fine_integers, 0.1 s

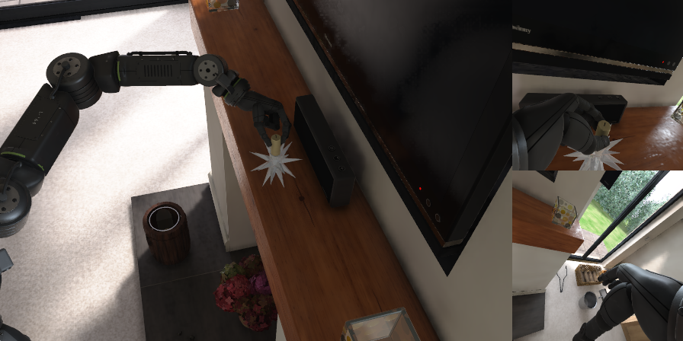R 410 30 1223, 0 0 -100, 100 0 0, 81, tips 13 -10 103, 18 89 104, 3 90 105, -11 90 102, -24 88 86. L 414 633 1156, 59 -53 -61, -67 -74 -1, 15, tips 12 -25 105, 20 -52 105, 6 -52 105, -9 -36 47, -18 -35 43. Camera 754 -23 1873, -34 58 -74, 86 51 0
41024,2979,122337,-22200,-22222,37,8060,1252,-1035,10329,1775,8898,10427,330,8962,10528,-1056,8989,10218,-2367,8784,8577,41409,63300,115562,23983,-9306,11821,1491,1180,-2454,10483,1982,-5240,10540,557,-5169,10491,-886,-3583,4694,-1827,-3482,4281

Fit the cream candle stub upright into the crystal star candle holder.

41029,3021,122343,-22202,-22227,18,8060,1252,-1034,10329,1776,8898,10428,330,8961,10529,-1056,8989,10218,-2367,8783,8577,41451,63291,115395,23984,-9307,11753,1660,1160,-2403,10474,1981,-5390,10540,602,-5324,10492,-904,-3604,4662,-1792,-3481,4282
